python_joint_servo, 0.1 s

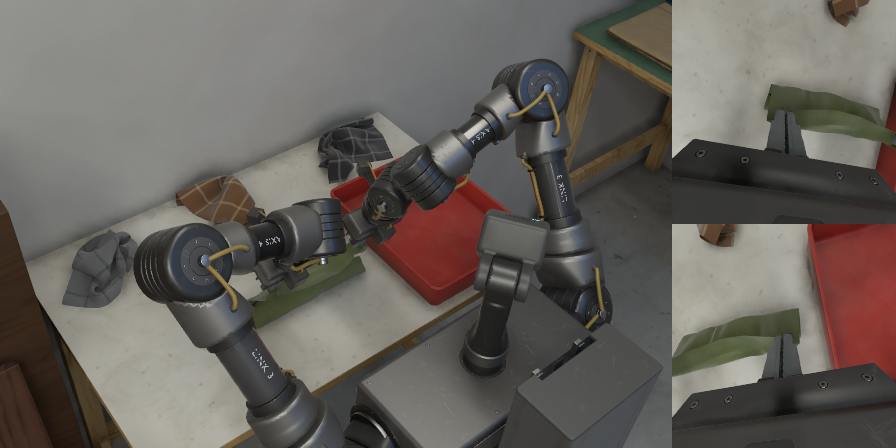R joints 144 12 -105 125 -67 19 24, 441 -84 111, 42 -1 -91, -2 -100 0, 2. L joints 143 17 -103 127 -70 19 19, 441 108 120, 42 -1 -91, -2 -100 0, 2. Torso joints 455. Base. Camera -388 659 1212, 56 -46 -69, -61 -79 3
right.servo_j([2.514, 0.216, -1.828, 2.184, -1.170, 0.332, 0.420])
right.gripper.move(0.002)
left.servo_j([2.503, 0.301, -1.789, 2.218, -1.220, 0.339, 0.340])
left.gripper.move(0.002)
torso.move(0.455)
base.move(0.000, 0.000, 0.000)

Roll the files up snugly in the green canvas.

right.servo_j([2.496, 0.213, -1.823, 2.201, -1.163, 0.345, 0.441])
right.gripper.move(0.000)
left.servo_j([2.484, 0.301, -1.783, 2.252, -1.209, 0.340, 0.378])
left.gripper.move(0.000)
